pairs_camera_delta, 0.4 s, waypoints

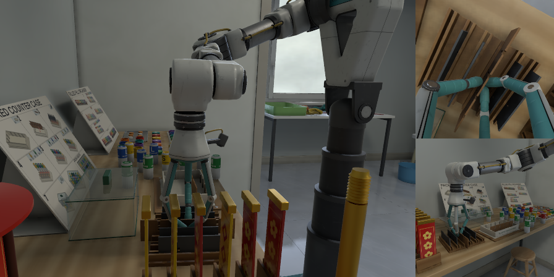R -39 177 616, -2 98 22, 9 22 -97, 5, tips 0 -10 200, 5 4 200, -9 5 199. Base. Camera 349, 2 -98 -21

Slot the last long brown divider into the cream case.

position x=+0 y=-6 z=-1 grip=+8 thumb thumb_x=+0 thumb_y=+19 thumb_z=-7 index index_x=-20 index_y=-12 index_z=-11 middle middle_x=+22 middle_y=-13 middle_z=-10 | base forward=+0 left=+0 turn_left=+0.0
